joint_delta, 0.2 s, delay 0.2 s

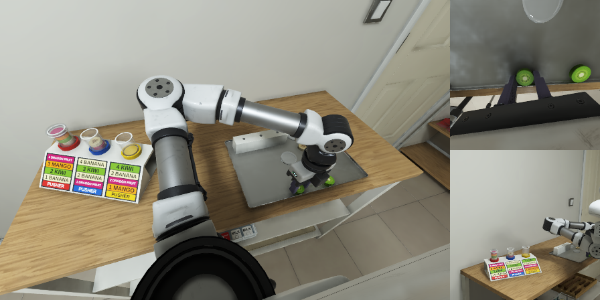R joints -9 104 89 128 78 82 52, 450 -312 22, 1 0 -100, 16 -99 1, 34. Torso joints 567. Base. Head -15 49. Camera 245 -20 506, 63 -17 -75, -26 -97 0

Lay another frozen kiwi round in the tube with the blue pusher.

R448522434507443534534497
